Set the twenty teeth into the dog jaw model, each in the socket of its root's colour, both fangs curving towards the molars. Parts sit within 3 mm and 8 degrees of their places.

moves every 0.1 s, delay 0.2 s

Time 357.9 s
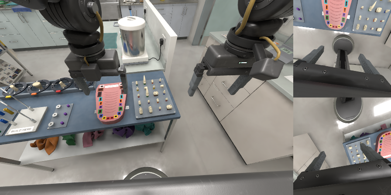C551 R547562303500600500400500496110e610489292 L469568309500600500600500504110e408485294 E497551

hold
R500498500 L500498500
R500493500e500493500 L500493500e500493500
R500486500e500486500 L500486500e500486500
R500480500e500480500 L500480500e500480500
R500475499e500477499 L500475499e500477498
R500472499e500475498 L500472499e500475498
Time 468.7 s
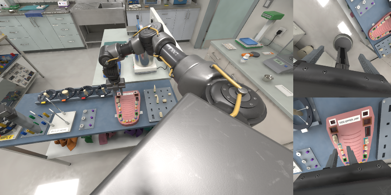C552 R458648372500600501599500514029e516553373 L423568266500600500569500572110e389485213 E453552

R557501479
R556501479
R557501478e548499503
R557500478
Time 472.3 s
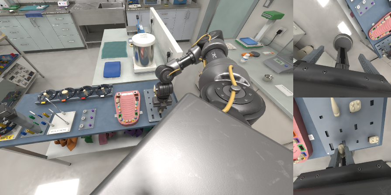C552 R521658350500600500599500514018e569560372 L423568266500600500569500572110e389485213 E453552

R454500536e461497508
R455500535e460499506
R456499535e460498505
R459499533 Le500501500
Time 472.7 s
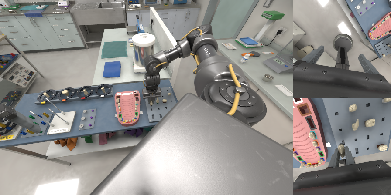C552 R504657364500600499599500514018e553558375 L423568266500600500569500572110e389485212 E453552

R463500530
R467502526
R474508520
R484512512
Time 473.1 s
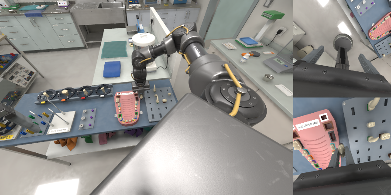C552 R488657377500600500599500514018e538557376 L423568266500600500569500572110e389485213 E453552

R494516505
R500515501
R501510500
hold
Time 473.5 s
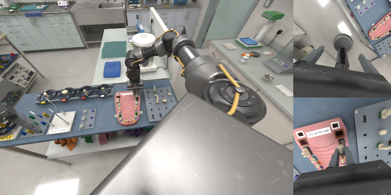C552 R482662381500600500599500514018e533561375 L423568266500600500569500572110e389485213 E453552

R500501500
hold
hold
hold
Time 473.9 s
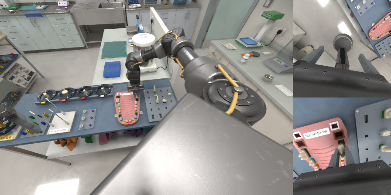C552 R482664382500600500599500514018e533562375 L423568266500600500569500572110e389485213 E453552

R500504500
R500509500
R500513500
R499515500
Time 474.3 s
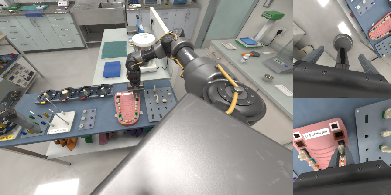C552 R482666382500600500599500514018e532563375 L423568266500600500569500572110e389485213 E453552

R500514500
R500511499
R500506500
hold
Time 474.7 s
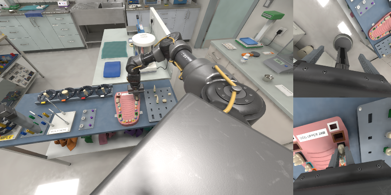C552 R482671382500600500599500514018e531566374 L423568266500600500569500572110e389485213 E453552

R500501500
hold
hold
R500501500500500500511
hold
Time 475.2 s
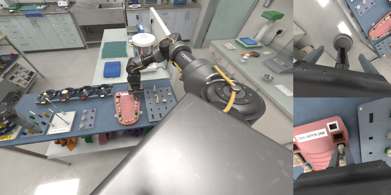C552 R482672382500600500599500514018e531566374 L423568266500600500569500572110e389485213 E453552

hold
hold
R500494500
R500483499
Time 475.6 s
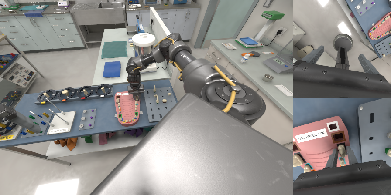C552 R482672382500600500599500514029e531567374 L423568266500600500569500572110e389485213 E453552

R502467499
R506453499
R519454499500500500504
R537465497
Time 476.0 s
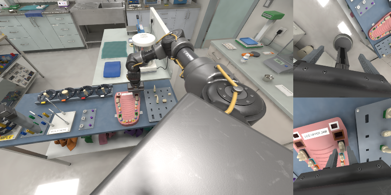C552 R483660381500600500599500514029e535560375 L423568266500600500569500572110e389485212 E453552

R551481496500500500507
R558492496
R561499495499500500504
R560501495
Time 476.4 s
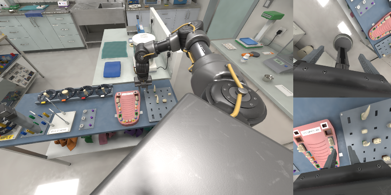C552 R501650380500600501599500514036e555554375 L423568266500600500569500572110e389485213 E453552

R558505495500500499503e553499485
R556513495500500499500
R547524496
R537538497
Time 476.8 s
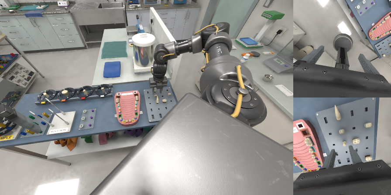C552 R524653378500600500599500515043e577555369 L423568266500600500569500572110e389485213 E453552

R522542499
R511540500
R502530500
R499520499
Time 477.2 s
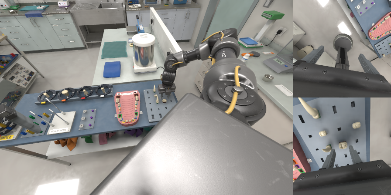C552 R535668377500600500599500515043e581560367 L422568266500600500569500572110e389485212 E453552

R500511499
hold
hold
hold
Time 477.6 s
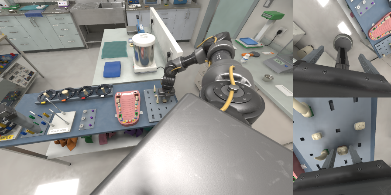C552 R535674377500600500599500515043e579563367 L423568266500600500569500572110e389485213 E453552

hold
hold
hold
R499499499
